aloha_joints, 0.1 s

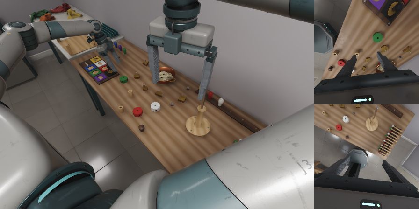R joints 129 42 -96 123 -55 92 -101, 429 -178 498, 0 0 -100, 0 -100 0, 128. L joints 90 48 -104 64 110 -68 126, 739 408 189, 10 -26 -96, 91 41 -1, 81. Torso joints 761. Base. Camera 113 -325 803, 56 39 -74, 52 -85 -5
[1.577, 0.831, -1.819, 1.124, 1.920, -1.183, 2.207, 0.63, 2.256, 0.738, -1.679, 2.138, -0.958, 1.605, -1.757, 1.00, 0.761, 0.000, 0.000, 0.000]

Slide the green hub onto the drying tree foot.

[1.475, 0.791, -1.842, 1.000, 1.907, -0.947, 2.543, 0.63, 2.256, 0.738, -1.679, 2.137, -0.957, 1.606, -1.758, 1.00, 0.760, 0.000, 0.000, 0.000]
